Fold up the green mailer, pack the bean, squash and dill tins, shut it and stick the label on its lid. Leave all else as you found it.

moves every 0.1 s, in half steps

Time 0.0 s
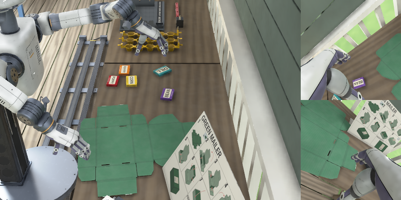C536 R422751511500600500600500496096t515488623i521606624m504606625r487607622l472604602e337649521 L494710615500600500400500504096t515512623i521394624m504394625r487393622l472396602e437695685

hold
E510501
E535503
E568506
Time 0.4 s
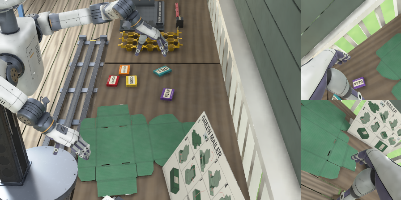C536 R422751511500600500600500496096t515488623i521606624m504606625r487607622l472604602e337649521 L494710615500600500400500504096t515512623i521394624m504394625r487393622l472396602e437695685

E595509
E607510
E597509
E569507
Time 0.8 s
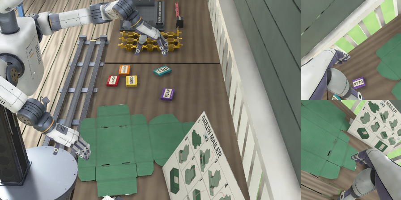C536 R422751511500600500600500496096t515488623i521606624m504606625r487607622l472604602e337649521 L494710615500600500400500504096t515512623i521394624m504394625r487393622l472396602e437695685

hold
hold
hold
hold
hold
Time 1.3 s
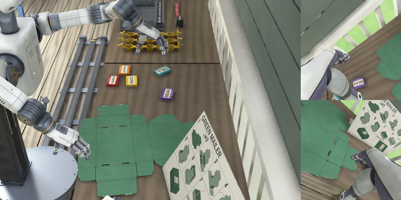C536 R422751511500600500600500496096t515488623i521606624m504606625r487607622l472604602e337649521 L494710615500600500400500504096t515512623i521394624m504394625r487393622l472396602e437695685

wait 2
R500496500 L500496500
R500486500e500486500 L500486500e500486500
R500472500e502472500 L500472500e500472500
R500460500e500460500 L500460500e500460500
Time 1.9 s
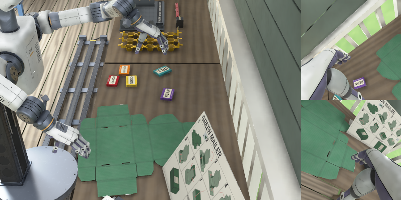C536 R422748511500600500600500496096t515488623i521606624m504606625r487607622l472604602e337646521 L495706615500600500400500504096t515512623i521394624m504394625r487393622l472396602e437692684

R500450500e496456502 L500450500e500454498
R500446500e494454504 L500448500e498450498
R500454500e498456502 L500452500e500454498
R500460500e500458500 L500458500e500460500
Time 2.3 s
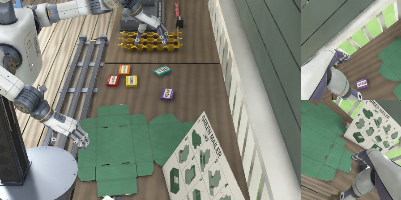C536 R422737511500600500600500496096t515488623i521606624m504606625r487607622l472604602e336637522 L494696615500600500400500504096t515512623i521394624m504394625r487393622l472396602e436682684

R500460500e500458500 L500460500e500460500
R500458500e500458500 L500460500e500460500
R500458500e500458500 L500460500e500458500
R500460500e500458498 L500460500e500458500
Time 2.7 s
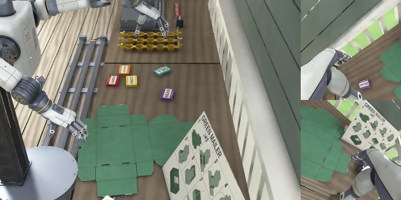C536 R422728511500600500600500496096t515488623i521606624m504606625r487607622l472604602e336628522 L494687615500600500400500504096t515512623i521394624m504394625r487393622l472396602e436673684

R500460500e500458498 L500458500e500458500
R500460500e500458500 L500458500e500458500
R500458500e500458500 L500460500e500460500
R500460500e500458500 L500460500e500460500
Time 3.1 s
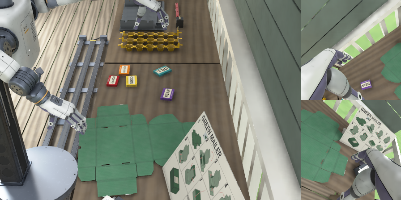C536 R422720511500600500600500496096t515488623i521606624m504606625r487607622l472604602e336619522 L494678615500600500400500504096t515512623i521394624m504394625r487393622l472396602e437665684

R500466500e504460496 L500466500e500462502
R500478500e508468494 L500478500e502472504
L500492500
hold
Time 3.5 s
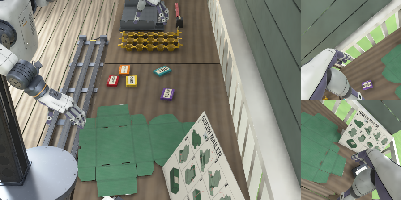C536 R422715511500600500600500496096t515488623i521606624m504606625r487607622l472604602e337613521 L494673615500600500400500504096t515512623i521394624m504394625r487393622l472396602e437659685

hold
hold
hold
B500499500
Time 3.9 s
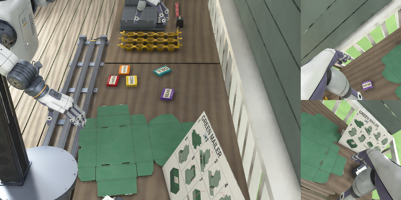C536 R422715511500600500600500496096t515488623i521606624m504606625r487607622l472604602e337613521 L494673615500600500400500504096t515512623i521394624m504394625r487393622l472396602e437659685

B500492502
B500480504
B500466507
B500454509
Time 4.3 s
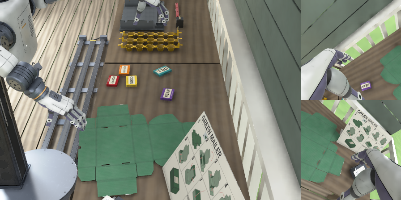C536 R423714507500600499600500497096t515488623i521606624m504606625r487607622l472604602e338613513 L494673612500600499400500503096t515512623i521394624m504394625r487393622l472396602e436659678

B500446511
B499440512
B499439512
B499439513
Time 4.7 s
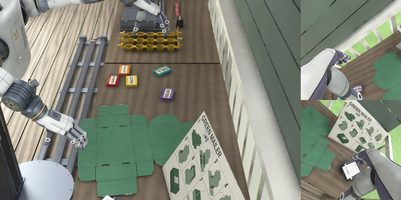C536 R426715482500600500600500501096t515488623i521606624m504606625r487607622l472604602e341613488 L494673589500600500400500499096t515512623i521394624m504394625r487393622l472396602e433659656

B497444512
B497451510
B498461508
B498473506
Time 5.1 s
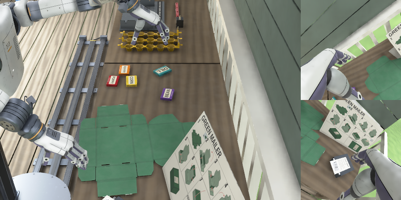C536 R429715462500600500600500504096t515488623i521606624m504606625r487607622l472604602e344613466 L493673571500600500400500496096t515512623i521394624m504394625r487393622l472396602e431659637

B499487503
hold
hold
hold
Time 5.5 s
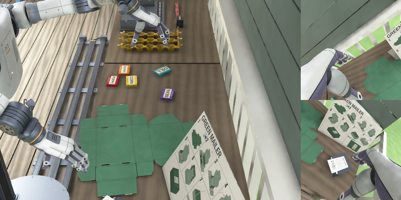C536 R430715460500600500600500505096t515488623i521606624m504606625r487607622l472604602e344613463 L494673569500600500400500495096t515512623i521394624m504394625r487393622l472396602e430659634

hold
hold
B500500500
R504502504500498498500
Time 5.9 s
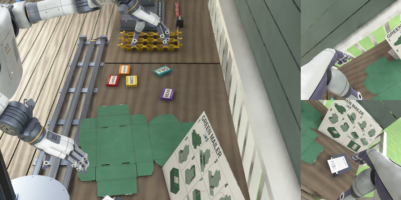C536 R430715460500600500600500505096t515488623i521606624m504606625r487607622l472604602e344613463 L493673569500600500400500495096t515512623i521394624m504394625r487393622l472396602e430659635

R511504517502494496500
R523512529504490492500
R532518537504486490500e523522475
R540524548507482486500e529530469
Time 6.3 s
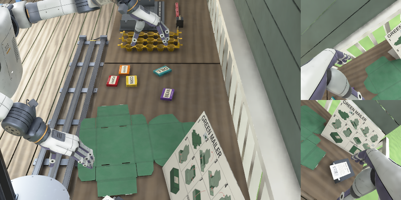C536 R434717466505600503599495511096t515488623i521606624m504606625r487607622l472604602e347616459 L493673570500600500400500495096t515512623i521394624m504394625r487393622l472396602e430659635

R545526558507482482500
R549526566507482478500
R549528568507482476500
R547530568505486476500e534578447
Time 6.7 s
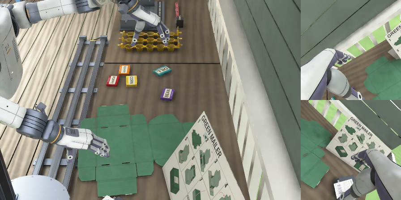C536 R444722478516598508596482523096t515488623i521606624m504606625r487607622l472604602e354627450 L493673570500600500400500495096t515512623i521394624m504394625r487393622l472396602e430659635

R543530564503492478500e530586449
R537534560501496482500e530596453
R528536551499498488500e524600459
R518538545498500492500e514606463
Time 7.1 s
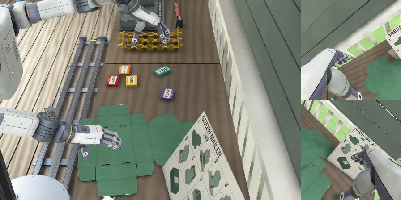C536 R453730492530595511591468527096t515488623i521606624m504606625r487607622l472604602e360646441 L494673570500600500400500495096t515512623i521394624m504394625r487393622l472396602e430659635

R508540538496500498500e509608470
R496544534494500504500e505606478
R489544530494500508500e501598486
R481542527493498512500e492594490
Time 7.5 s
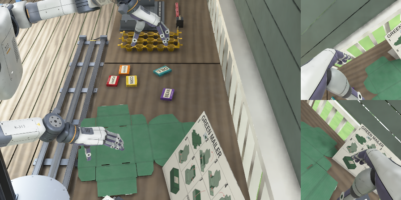C536 R453739499528596508591471528096t515488623i521606624m504606625r487607622l472604602e362668436 L493673570500600500400500495096t515512623i521394624m504394625r487393622l472396602e430659635

R475540525493496514500
R473536523495494514500
R473530519497492514500e488564503
R475524515497492512500e488548503
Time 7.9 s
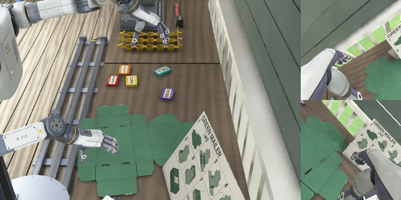C536 R447746504518598505593481532096t515488623i521606624m504606625r487607622l472604602e359685435 L493673570500600500400500495096t515512623i521394624m504394625r487393622l472396602e430659635

R479518513498494510500e490540504
R486512509500496506500e494524504
Re494514502
R496502502
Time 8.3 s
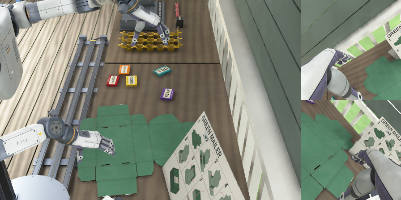C536 R444749506513599505593486535096t515488623i521606624m504606625r487607622l472604602e357691436 L493673570500600500400500495096t515512623i521394624m504394625r487393622l472396602e430659635

hold
hold
hold
Li499500500m500504500
Li498500500m500524497r500516501l500505502
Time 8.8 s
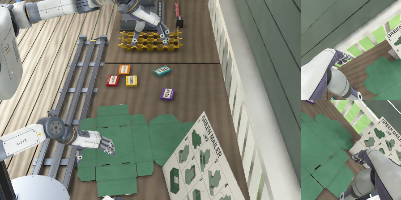C536 R444749506513599505593486535096t515488623i521606624m504606625r487607622l472604602e357691436 L493673570500600500400500495096t515512623i521394624m504396625r487393622l472396602e430659635

Li496500500m501551480r500544493l502529507
Li495500500m502556456r502563465l506558492
Lm502536456r503549448l507559464
Lm501513472r502521456l505535455
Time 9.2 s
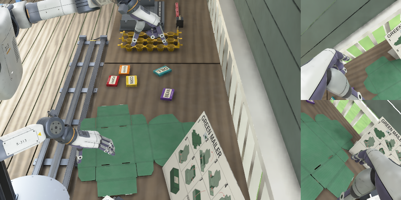C536 R444749506513599505593486535096t515488623i521606624m504606625r487607622l472604602e357691436 L493673570500600500400500495071t515512623i516396624m506455582r490460581l479460584e430659635

Lm501503491r501504479l501508465
Lm500501495r500500496l500500488
Lr500500498l500500495
Ri499500500m500496500 Lr500500496l501500497
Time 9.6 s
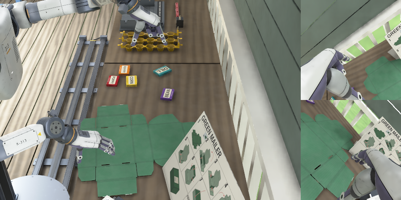C536 R444749506513599505593486535096t515488623i521606624m504606625r487607622l472604602e357691436 L493673570500600500400500495071t515512623i515396624m506457575r490460569l478462561e430659635

Ri497500500m500476497r500484501l500495502 Lr500500498l501500498
Ri496500500m501449480r500456492l502471507 Lr500500498l500500499
Ri495500500m502444456r502437465l506442492 Lr500500499
Rm502464456r503451448l507441464
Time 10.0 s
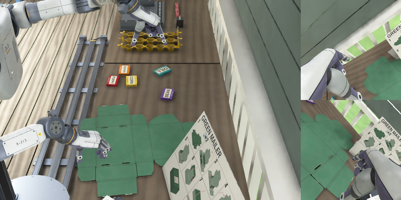C536 R444749506513599505593486535074t515488623i516605624m505549595r488550602l475559605e357691436 L493673570500600500400500495071t515512623i515396624m506457575r490460567l478461560e430659635

Rm501487472r502477456l505465455 Lr500500499
Rm501497491r501496479l501492465
Rm500499495r500500495l500500488
Rr500500498l501500498
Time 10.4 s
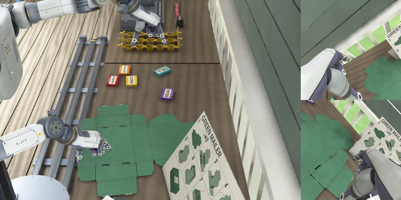C536 R444749506513599505593486535072t515488623i515605624m506543576r490539570l479539562e357691436 L493673570500600500400500495071t515512623i515396624m506457575r490460566l478461560e430659635

Rr500501496l501500497
Rl501500498
R500502500t500504501i500492501l500501497 L498504504t500496501i500504501
R500516500t500512501i500483498l500500499 L489538520500502502500t500488501i500512501
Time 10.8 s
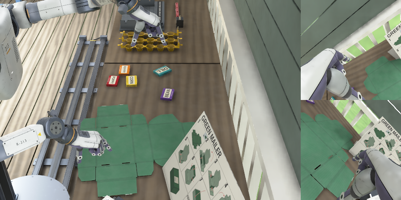C536 R444750506513599505593486535067t515490624i515601625m506544575r490540566l479539560e357691436 L493674570500600500400500496067t515510624i515400625m506457575r490460566l478461560e430659635

R502532500500498502500t500511501i500484497 L476578539500506504500t500488501i500512500
R502540500t500512499i500485488 L470600553500506506500t500488499
R502542500t500510494i501487485 L469604557500506506500t500490493i500509489
R500536500t500512487i501493489e496524506 L468602553500508506500t500488486i501512482e485564577
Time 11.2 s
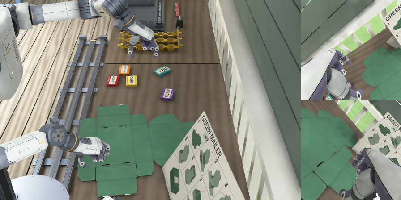C536 R444757506512599505592487536043t515504623i515580614m506544575r490540566l479539560e356698438 L488692580497600500400497499046t515496623i515412624m506457575r490460566l478461560e430673650

R498526500t500512484i500497494e494526508 L466602551502508504500t501489484i501511484e479560575
R500516500t500505491i500499498e494522506 L468600551502506504500t500495491i500502493e475558569
R500514498t500504495i500501500 L468604553500506506500t499497497i499500500
R500512500t500503500i501497499m500500499r500500499l500500499 L468604553500508506500t500493499i500505500m500500498r500500498l501499498
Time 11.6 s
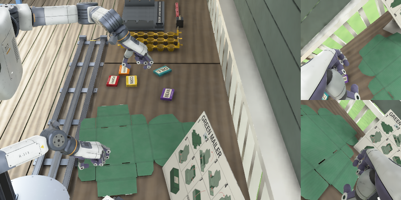C536 R444762506512599505592486536031t516515609i516578608m506544575r490540566l479539560e355702439 L479716592493600501400493505031t515486609i516421609m506457575r490460566l478461560e425686665

R500514500498500500500t500502498i500499500r500500501l500501500 L468602553500508506500t500498499i500502499m500500499r500500499l501499500
R500514500t500502501i501495498r500500499l500500499 L468602553500506506500t501493498i501507497m500500498r500500498l501499498
R500512500t500500498i499501500r500500501l500500501 L468602553502506506500t500501498i500498499m500500501r500500501l500500501e455542556
R500512500m500500501 L468602553502508504500
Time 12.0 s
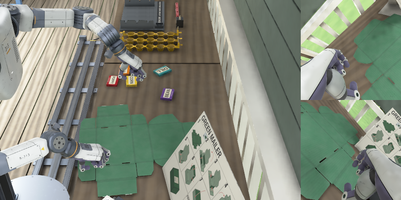C536 R444764506513599505592487536028t516517608i516575607m506544574r490540566l479539559e355705440 L472738603490599502401489510024t516481607i516426607m506457573r490460565l479461559e416697677

R500514500 L468602553500508504500t500503499
R500514500i500501500 L470602549500506504500
R500514500 L472596543500504504500
R500512500 L481574527500504504500
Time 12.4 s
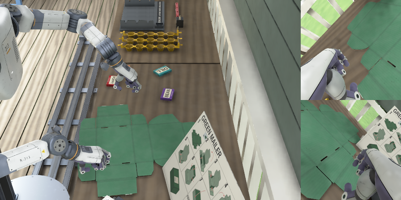C536 R444767506512599505592487536029t516517607i516577608m506544575r490540566l478539560e354707441 L467757612487599502402487514028t516483606i516423608m506457574r490460566l479461559e406705686

R500514500 L491552514
R500514498 L498540504e494508502
R500514498 L500538500
R500514500 L502536500
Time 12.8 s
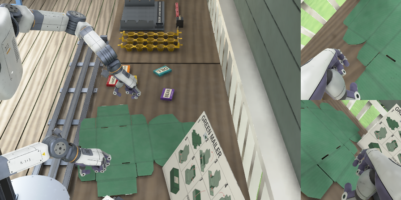C536 R444770505512599505592487536029t516517607i516577607m506544575r490540566l478539560e354709441 L466767614486599502402486515028t516483606i516423608m506457574r490460566l479461559e403708687

R500514502 L500538500
L500524500
R500502500
L500500500
hold
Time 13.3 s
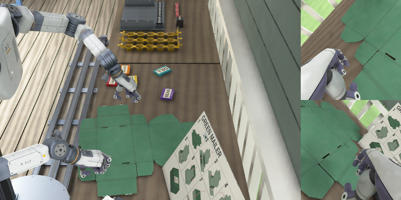C536 R444772506512599505592487536029t516517607i516577607m506544575r490540566l478539560e353710442 L465772614486599502402486515028t516483606i516423608m506457574r490460566l479461559e403711686

R500504500 L500504500
R502532498 L502530500
R504562498 L502562498
R502564498 L502564496
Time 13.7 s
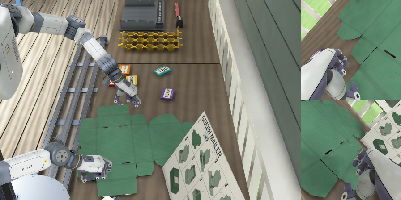C536 R444778505512599505592487536029t516517607i516577607m506544575r490540566l478539560e353714444 L466778614486599502402486515028t516483606i516423608m506457574r490460566l479461559e402713685

R502546500 L502546496
R500532500500500498500 L500532500
R500528500 L498530500
R498518500 L500518500
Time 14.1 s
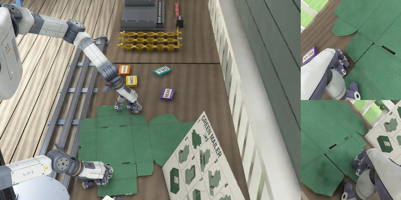C536 R444786506513599505592486536029t515517607i516577607m506544575r490540566l478539560e352720447 L466786613486599502402486515027t516483606i516424607m506457574r490460566l479461559e401717683

hold
Rt501500500 L500506500
hold
R502508500
R508506506 L492502492i500498502
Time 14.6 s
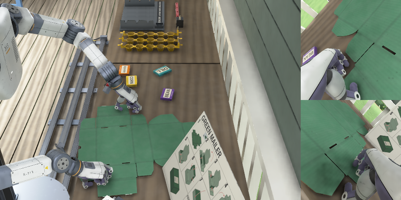C536 R444786506513599504592486536028t515517606i516577607m506544575r490540566l478539560e352720447 L466786613487599502402487515027t516483606i516424607m506457574r490460566l479461559e401718683

R513502515 L487500483
R519502521t502499500 L483500477e506500494
R521502525 L481502479
R515502531 L490502498i499499501
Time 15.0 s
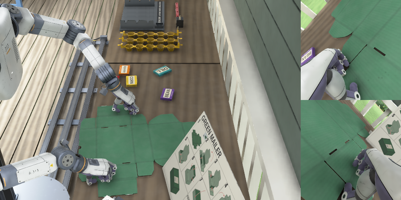C536 R448786510513599504592487536029t515516607i516577607m506544575r490540566l478539560e354724449 L463786610487599502402487515028t516483606i516422608m506457574r490460566l479461559e402718682

R508502536502502500500 L501502518500502500500
R508502546502504500500 L511504533500504502500
R508502554 L514504539500504502500
R509502556502504498500t505501500 L518504543500504502500i500501500
